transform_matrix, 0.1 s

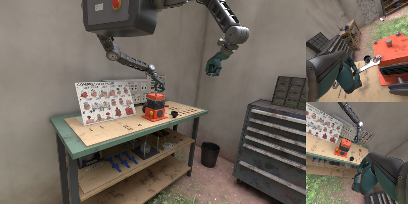R 295 -379 382, 0 1 -100, 65 76 0, 7, tips 17 31 106, 18 62 107, 7 44 74, -10 40 66. L 570 87 196, -1 -5 -100, -16 99 -4, 2, tips 18 -34 106, 18 -57 107, 7 -45 62, -10 -43 55. Base. Camera -560 -549 425, 83 51 -24, 54 -84 6
right matrix: -0.762 0.648 -0.002 0.295 0.648 0.762 0.006 -0.379 0.006 0.003 -1.000 0.382; gripper: 0.007; thumb: 0.017 0.031 0.106; index: 0.018 0.062 0.107; middle: 0.007 0.044 0.074; ring: -0.010 0.040 0.066
left matrix: -0.987 -0.162 -0.014 0.570 -0.161 0.986 -0.046 0.087 0.021 -0.043 -0.999 0.196; gripper: 0.002; thumb: 0.018 -0.034 0.106; index: 0.018 -0.057 0.107; middle: 0.007 -0.045 0.062; ring: -0.010 -0.043 0.055
base: 0.000 0.000 0.000

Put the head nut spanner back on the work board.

right matrix: -0.762 0.648 -0.002 0.295 0.648 0.762 0.006 -0.379 0.005 0.003 -1.000 0.382; gripper: 0.006; middle: 0.007 0.044 0.073
left matrix: -0.987 -0.161 -0.015 0.578 -0.160 0.986 -0.045 0.090 0.022 -0.042 -0.999 0.198; gripper: 0.000; thumb: 0.018 -0.041 0.103; index: 0.020 -0.050 0.103; ring: -0.010 -0.043 0.056
